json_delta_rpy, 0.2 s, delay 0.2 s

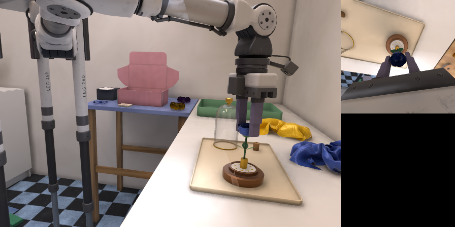R 805 102 123, 4 -3 -100, 78 -62 5, 39. Camera 954 -413 263, -56 80 -21, 82 58 3

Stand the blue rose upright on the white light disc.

{"arm": {"position": {"x": -0.1, "y": 0.0, "z": -2.2}, "rotation": {"roll": 0.2, "pitch": 0.3, "yaw": 0.0}, "grip": 0.34}}
